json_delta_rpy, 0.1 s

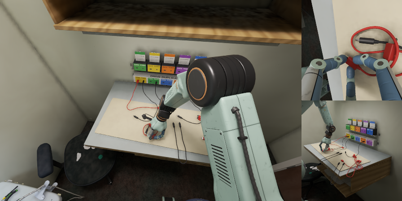R 363 251 847, -29 24 -93, 71 -59 -37, 16, tips 0 -20 147, 13 4 144, -13 5 144. Base. Head 8 50. Camera 46 221 1555, 64 9 -77, 14 -99 0

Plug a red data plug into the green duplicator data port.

{"arm": {"position": {"x": -0.2, "y": 0.0, "z": -0.9}, "grip": 0.01}}
